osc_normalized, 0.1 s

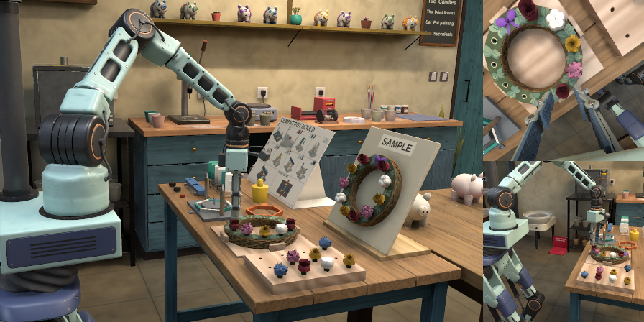R 493 201 105, 1 0 -100, -46 -89 -1, 42. Base. Camera -99 -1051 551, 43 88 -21, 90 -43 3

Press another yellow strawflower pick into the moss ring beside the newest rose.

[0.038, -0.089, 0.014, -0.006, 0.007, 0.099, 0.36, 0.000, 0.000, 0.000]
